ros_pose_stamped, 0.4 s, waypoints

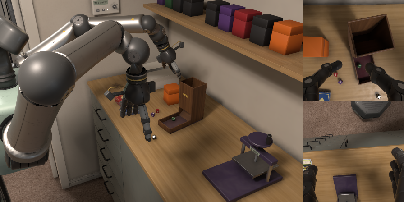R 398 -264 1214, 0 0 -100, 0 100 0, 126, tips 0 -75 145, 23 74 147, 0 74 147, -23 74 147. L 785 155 1132, 42 -8 -90, -13 -99 2, 40, tips 0 30 145, 23 -102 130, 0 -28 147, -23 -102 129. Camera 112 -949 1724, 38 78 -50, 90 -44 0
right_pose: {position: {x: 0.3977, y: -0.2639, z: 1.2143}, orientation: {x: -0.001, y: -1.000, z: 0.000, w: 0.001}}
right_gripper: {position: 0.1261}
right_thumb: {thumb_x: 0.0000, thumb_y: -0.0753, thumb_z: 0.1451}
right_index: {index_x: 0.0230, index_y: 0.0737, index_z: 0.1467}
right_middle: {middle_x: 0.0000, middle_y: 0.0737, middle_z: 0.1467}
right_ring: {ring_x: -0.0230, ring_y: 0.0737, ring_z: 0.1467}
left_pose: {position: {x: 0.7849, y: 0.1552, z: 1.1321}, orientation: {x: 0.973, y: -0.060, z: 0.219, w: 0.026}}
left_gripper: {position: 0.0400}
left_thumb: {thumb_x: 0.0000, thumb_y: 0.0299, thumb_z: 0.1450}
left_index: {index_x: 0.0230, index_y: -0.1018, index_z: 0.1297}
left_middle: {middle_x: 0.0000, middle_y: -0.0278, middle_z: 0.1471}
left_ring: {ring_x: -0.0230, ring_y: -0.1025, ring_z: 0.1293}

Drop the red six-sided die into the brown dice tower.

right_pose: {position: {x: 0.3984, y: -0.2631, z: 1.2143}, orientation: {x: -0.001, y: -1.000, z: 0.001, w: 0.001}}
right_index: {index_x: 0.0230, index_y: 0.0736, index_z: 0.1468}
right_middle: {middle_x: 0.0000, middle_y: 0.0736, middle_z: 0.1468}
left_pose: {position: {x: 0.7294, y: 0.2250, z: 1.0177}, orientation: {x: 0.991, y: -0.095, z: 0.089, w: 0.010}}
left_gripper: {position: 0.0405}
left_thumb: {thumb_x: 0.0000, thumb_y: 0.0300, thumb_z: 0.1450}
left_index: {index_x: 0.0230, index_y: -0.1029, index_z: 0.1293}
left_middle: {middle_x: 0.0000, middle_y: -0.0280, middle_z: 0.1471}
left_ring: {ring_x: -0.0230, ring_y: -0.1018, ring_z: 0.1293}
